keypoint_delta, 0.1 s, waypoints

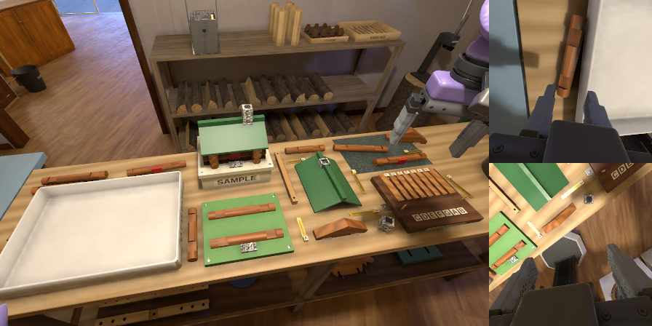R 341 280 319, 0 100 0, 95 0 -32, 94. L -680 513 292, 17 99 0, 98 -17 4, 40. Base. Camera 1488, 0 73 69, 100 0 0

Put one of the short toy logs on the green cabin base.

R501500500 L482512484515492498517500502 B501500500
